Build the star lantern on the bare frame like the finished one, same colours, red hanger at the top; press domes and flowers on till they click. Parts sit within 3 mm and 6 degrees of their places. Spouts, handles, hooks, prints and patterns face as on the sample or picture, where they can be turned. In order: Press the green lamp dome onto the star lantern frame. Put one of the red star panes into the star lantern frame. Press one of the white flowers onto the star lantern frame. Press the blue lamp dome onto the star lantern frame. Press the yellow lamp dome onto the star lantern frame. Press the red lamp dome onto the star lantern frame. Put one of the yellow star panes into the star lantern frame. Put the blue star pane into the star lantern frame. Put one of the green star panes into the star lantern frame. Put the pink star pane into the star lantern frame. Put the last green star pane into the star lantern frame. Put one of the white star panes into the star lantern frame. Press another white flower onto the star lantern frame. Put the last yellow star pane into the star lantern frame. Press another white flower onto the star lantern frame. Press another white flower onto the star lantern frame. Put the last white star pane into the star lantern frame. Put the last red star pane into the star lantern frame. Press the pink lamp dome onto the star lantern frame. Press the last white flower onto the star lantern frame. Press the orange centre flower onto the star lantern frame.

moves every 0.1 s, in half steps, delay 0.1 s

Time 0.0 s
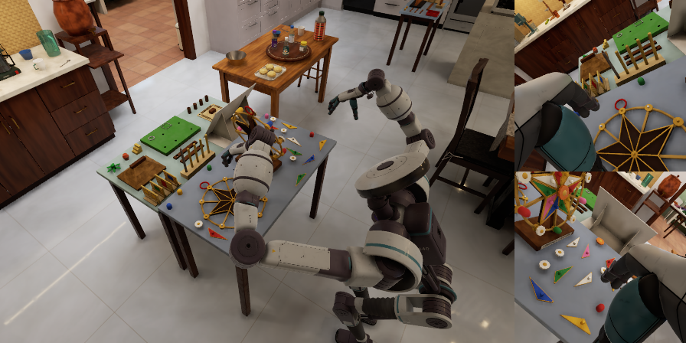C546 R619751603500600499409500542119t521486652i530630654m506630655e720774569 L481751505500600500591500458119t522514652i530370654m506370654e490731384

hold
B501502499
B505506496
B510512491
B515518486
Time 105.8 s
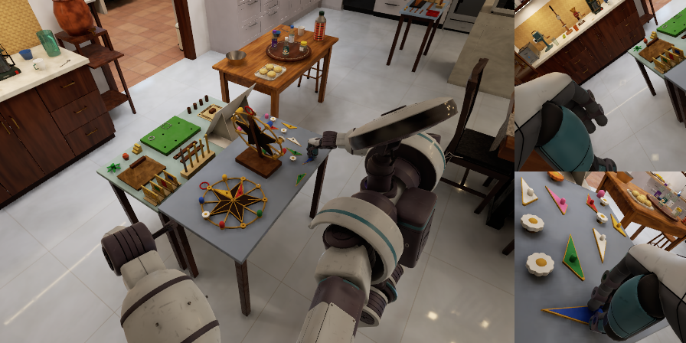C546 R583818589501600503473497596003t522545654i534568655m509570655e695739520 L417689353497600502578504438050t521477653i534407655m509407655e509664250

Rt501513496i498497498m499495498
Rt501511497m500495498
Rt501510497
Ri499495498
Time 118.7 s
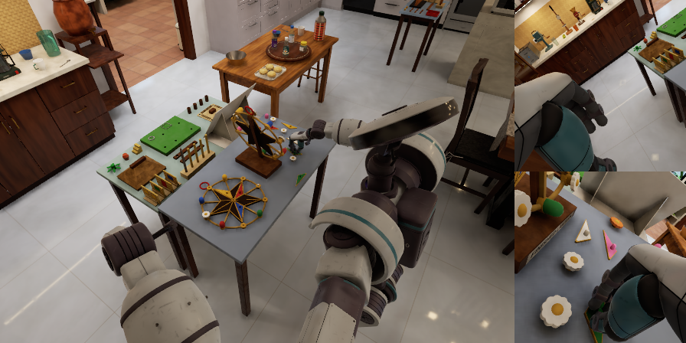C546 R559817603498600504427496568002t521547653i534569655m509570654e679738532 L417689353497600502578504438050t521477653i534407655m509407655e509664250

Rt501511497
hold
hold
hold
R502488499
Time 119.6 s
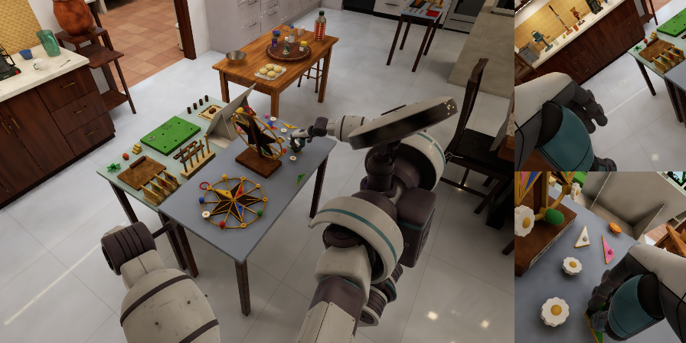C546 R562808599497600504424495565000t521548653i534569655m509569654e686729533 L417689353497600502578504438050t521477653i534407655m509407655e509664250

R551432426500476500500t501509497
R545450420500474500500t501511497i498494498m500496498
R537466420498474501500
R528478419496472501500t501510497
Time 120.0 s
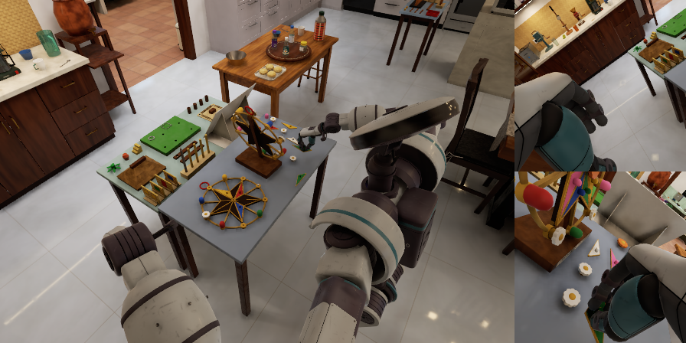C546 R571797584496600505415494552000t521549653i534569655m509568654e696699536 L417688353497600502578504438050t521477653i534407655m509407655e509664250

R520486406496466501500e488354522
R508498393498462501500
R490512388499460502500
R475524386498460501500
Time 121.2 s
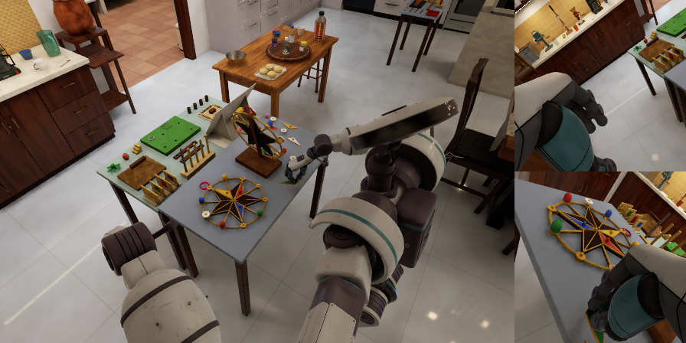C546 R545803526497600500400497494000t521548653i534569655m509569654e685735530 L417688353497600502578504438050t521477653i534407655m509407655e509664250

R399498434499486498500
R397498441501488498500
R394498446501488498500t501508498
R391498449499486498500t501509497i498495498m500497499
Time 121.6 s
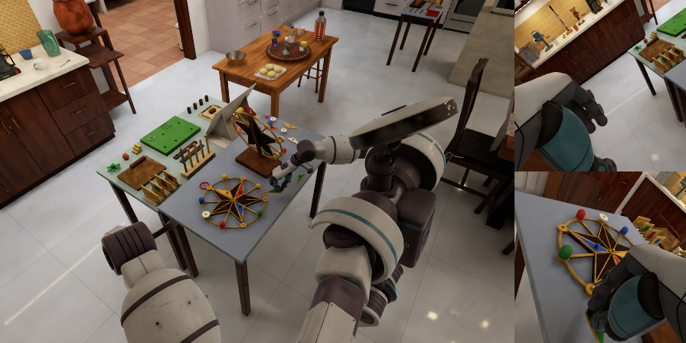C546 R524803513499600500401499484000t521549653i534569655m509569654e662755528 L417688353497600502578504438050t521477653i534407655m509407655e509664250

R389498456500486500500
R387498463501486502500t501510497i498494498
R387500469501484502500
R386502473501482502500
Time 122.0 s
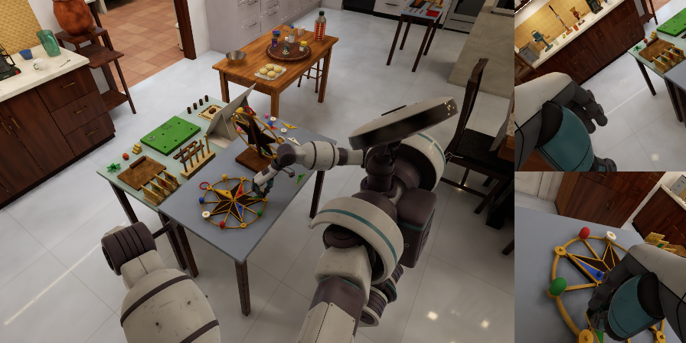C546 R500803504499600500404499474000t521549653i534570655m509569654e636764527 L417688353497600502578504438050t521477653i534407655m509407655e509664250

R384504476499482502500
R383506478499484502500
R382510483499484504500
R388516487499484504500
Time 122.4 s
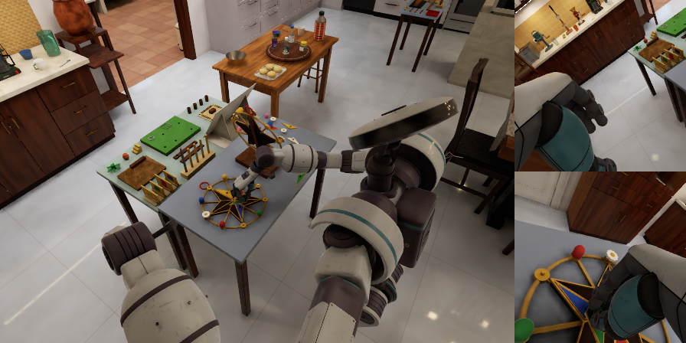C546 R476804499498600499408498462000t521549653i534570655m509569654e611767523 L417688353497600502578504438050t521477653i534407655m509407655e509664250

R405524490499484504500
R428528496499488504500
R460530499
R485528500
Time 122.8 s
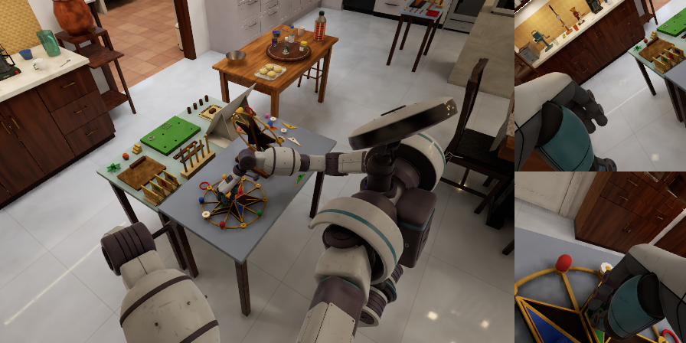C546 R460809498497600498411496454000t521549653i534570655m509569654e596766519 L417689353497600502578504438050t521477653i534407655m509407655e509664250

R500518500501500502500
Rt501506498i499495498m500498499
hold
hold
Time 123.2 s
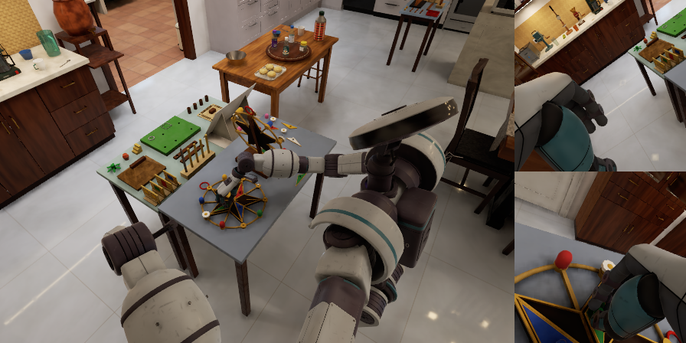C546 R460812498496600498411496454000t521549653i534569655m509569654e596767519 L417688353497600502578504438050t521477653i534407655m509407655e509664250

R501500502500502500500
R502500501502508501500
R504500501504512501500
R504502499505510496500
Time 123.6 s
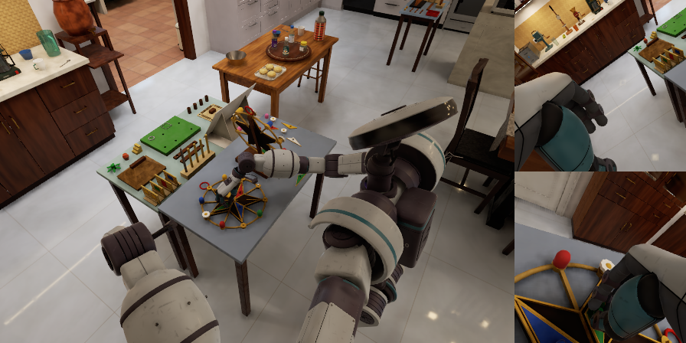C546 R461812498496600500409496458000t521549653i534569655m509569654e597768518 L417689353497600502578504438050t521477653i534407655m509407655e509664250

R499500498507506494500
R497504497
R497508497
R495508497
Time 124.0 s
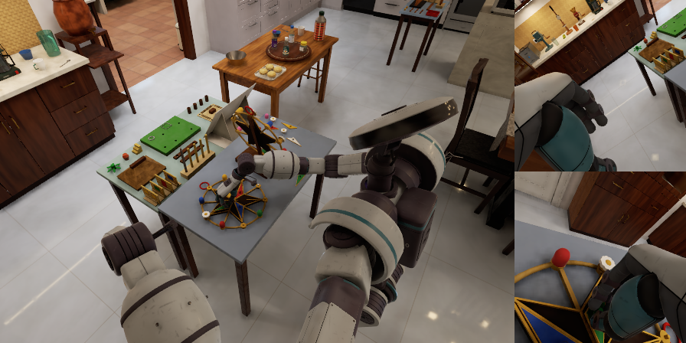C546 R461813498499600503408500460000t521549653i534569655m509569654e596768518 L417689353497600502578504438050t521477653i534407655m509407655e509664250

R493502496
R490500495
R493504496
R498506499497500503500
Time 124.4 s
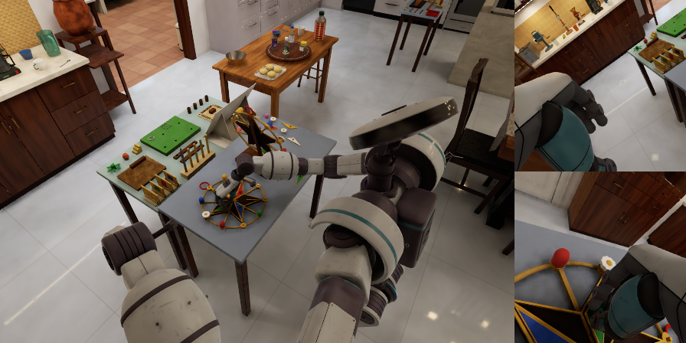C546 R459813497499600503408500460000t521548653i534569655m509569654e594768517 L417688353497600502578504438050t521477653i534407655m509407655e509664250

R505508503495500506500
R507510504495500506500
R507510504497500505500
R500500500500500500500t501508497i499495498m500497499
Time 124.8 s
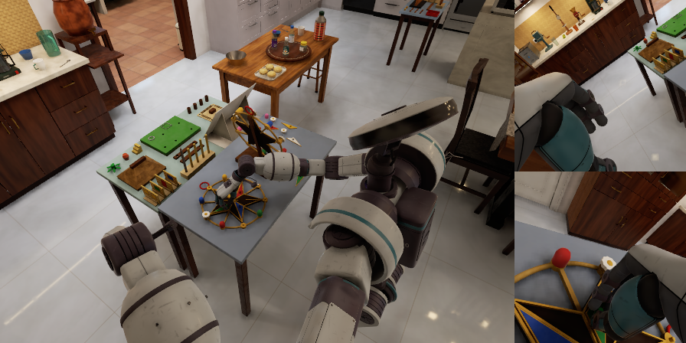C546 R460814497495600500408495460000t521549653i534569655m509569653e597769517 L417688353497600502578504438050t521477653i534407655m509407655e509664250

Rt501509497i499494498
hold
hold
hold
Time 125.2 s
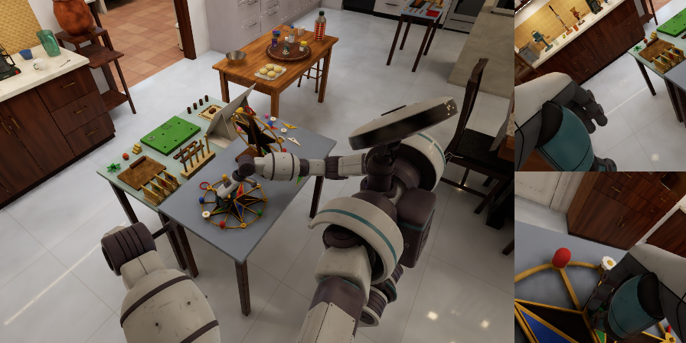C546 R460815497496600500408496460000t521549653i535569655m509569654e597769517 L417689353497600502578504438050t521477653i534407655m509407655e509664250

hold
hold
Rt501507498i498496498m500498499
Rt501500499i499501499m500502500
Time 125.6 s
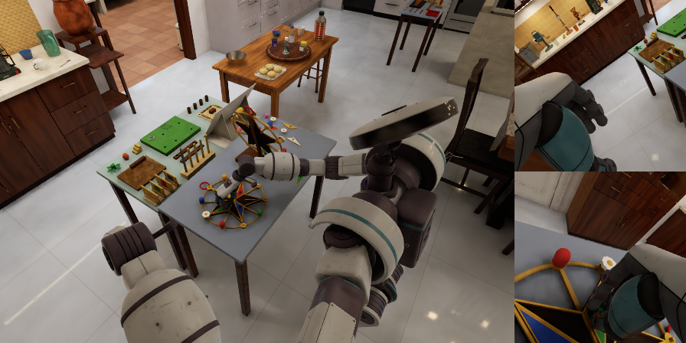C546 R460814497496600500408496460000t521549653i534569655m509569654e597769517 L417688353497600502578504438050t521477653i534407655m509407655e509664250

Rt501493500i500505499m500506500
Rt500491501i500506500m500507501
R500500500t500491501i499505500m501507501
Rt500496500m500503500
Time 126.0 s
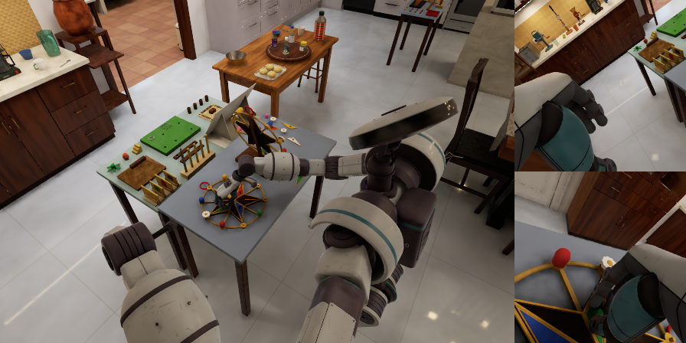C546 R460814497496600500408496460014t521541653i534576654m509576655e597769517 L417688353497600502578504438050t521477653i534407655m509407655e509664250

Rt500499500
Rm500499500
R498492499
R495478497
R495476497e493504492
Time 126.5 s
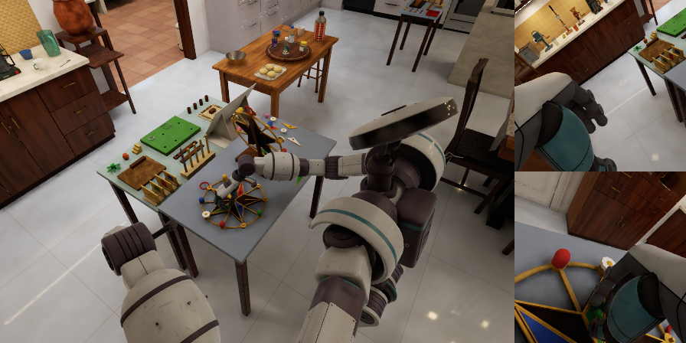C546 R459812497496600500408496460016t521539653i533577654m509576654e596769517 L417689353497600502578504438050t521477653i534407655m509407655e509664250

R498486499e493524471
Re494540452
Re492542444
Re489538443
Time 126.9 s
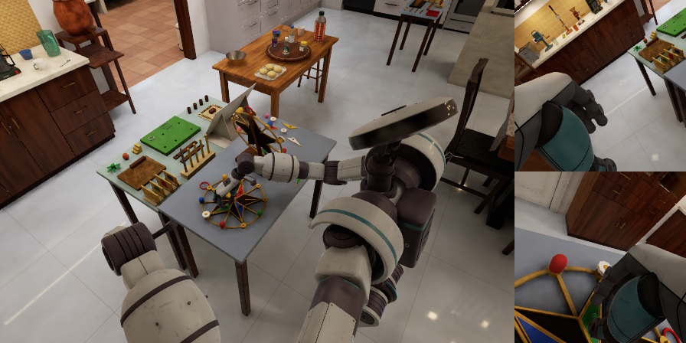C546 R459811496496600500408496460016t521540653i533577654m509576654e595775509 L417689353497600502578504438050t521477653i534407655m509407655e509664250

R513492500t500497500i500503500m500504500e503532453
R540478503502504499500t500496500e530522481
R569464507501506502500
R597468509499506504500
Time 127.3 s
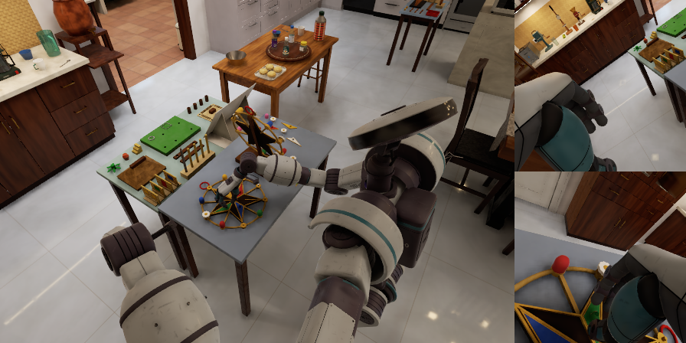C546 R466806497495600500408496462023t521536653i533579654m509580654e600780504 L416689353497600502578504438050t521477653i534407655m509407655e509664250

R612478511499506502500
R618486511499508502500
R617488513499508502500
R617492515499506502500
